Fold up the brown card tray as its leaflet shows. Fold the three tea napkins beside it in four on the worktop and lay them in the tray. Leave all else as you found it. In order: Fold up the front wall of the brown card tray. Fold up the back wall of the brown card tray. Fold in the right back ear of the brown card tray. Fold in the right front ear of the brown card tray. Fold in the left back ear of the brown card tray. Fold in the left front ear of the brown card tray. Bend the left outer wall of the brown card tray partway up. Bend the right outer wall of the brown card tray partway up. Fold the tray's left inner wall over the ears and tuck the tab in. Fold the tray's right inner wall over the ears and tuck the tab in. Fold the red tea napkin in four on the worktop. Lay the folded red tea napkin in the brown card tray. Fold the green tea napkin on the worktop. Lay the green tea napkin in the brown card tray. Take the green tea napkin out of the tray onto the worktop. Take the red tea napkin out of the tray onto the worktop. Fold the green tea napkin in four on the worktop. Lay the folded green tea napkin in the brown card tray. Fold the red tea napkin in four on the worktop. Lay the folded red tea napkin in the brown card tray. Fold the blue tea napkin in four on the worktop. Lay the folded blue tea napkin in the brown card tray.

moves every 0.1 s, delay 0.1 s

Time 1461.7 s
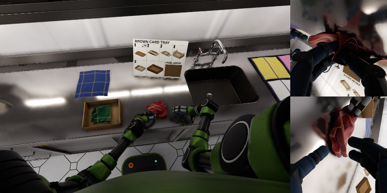C561 R552718338413546518455411511031t500475646i512523647m488523647e553655256 L514722335573550547433540562000t500506647i512494648m488493647e439655232

R493505494496502498500
R493505493495503497500
R491505494494503497500
R490505494494503497500
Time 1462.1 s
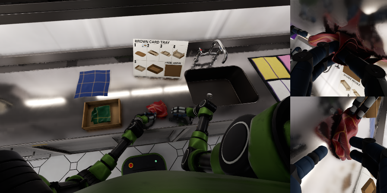C561 R550719336415549518454413516034t500474646i512525647m488525647e552655255 L514722335573550547433540562000t500506647i512494648m488493647e439655232

R489504495493503497500
R487504496493504497500
R484504497492505498500
R481504497491505500500
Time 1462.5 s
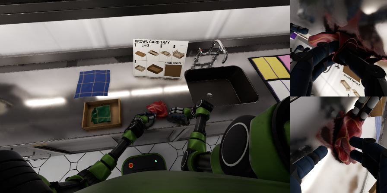C561 R547721335417553517452416524034t500474646i512525647m488525647e552655254 L514722335573550547433540562000t500506647i512494648m488493647e439655232

R481503498491506500500
R482502499491506501500
R486502501490507502500
R488502502488507503500
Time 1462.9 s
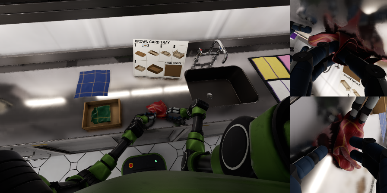C561 R542722335418555517453419535034t500474646i512525647m488525647e551655253 L514722335573550547433540562000t500506647i512494648m488493647e439655232

R491501504488508503500
R493501504488508503500
R495500505489507503500
R496500504490506503500
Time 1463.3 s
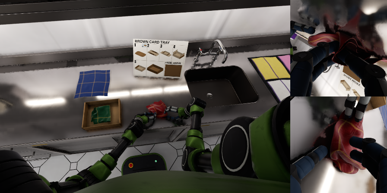C561 R539723336418554517459422548034t500474646i512525647m488525647e552655256 L514723335573550547433540562000t500506647i512494648m488493647e439655232

R496500505491506503500
R497500505492505502500
R498500503494504502500
hold
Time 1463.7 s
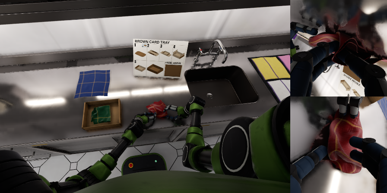C561 R538723338417553517465427559034t500474646i512525647m488525647e553655260 L514722335573550547433540562000t500506647i512494648m488493647e439655232

hold
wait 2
Rt500505500i500495500m500495500
hold
Rt500505500i500495500m500495500
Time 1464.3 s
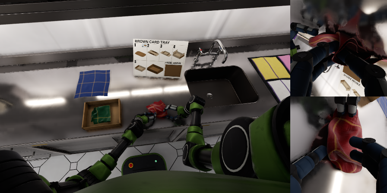C561 R538723339417553517467428561032t500475646i512524647m488524647e554655261 L514722335573550547433540562000t500506647i512494648m488493647e439655232

Rt500505500i500495500m500495500
Rt500505500i500495500m500495500
Rt500505500i500495500m500495500
Rt500505500i500495500m500495500
